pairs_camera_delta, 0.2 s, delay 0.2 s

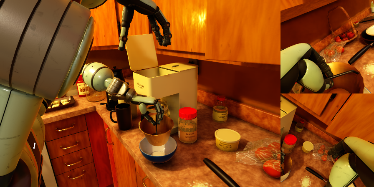R 7 -132 492, 8 94 33, 92 -20 34, 96, tips 15 -12 123, 21 106 124, 4 106 125, -13 107 122. L 64 115 761, 38 92 9, -91 37 17, 1, tips 15 -39 123, 21 -55 125, 4 -56 124, -13 -52 121. Camera 547, -8 -94 -33

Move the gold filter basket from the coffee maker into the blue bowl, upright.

R: position x=+0 y=+0 z=+0 | L: position x=+5 y=+34 z=+16 rotation rx=-7.5 ry=+0.1 rz=+1.6 grip=-1 thumb thumb_x=+0 thumb_y=-4 thumb_z=-1 index index_x=+0 index_y=+3 index_z=-1 middle middle_x=+0 middle_y=+0 middle_z=+0 ring ring_x=+0 ring_y=+0 ring_z=+0
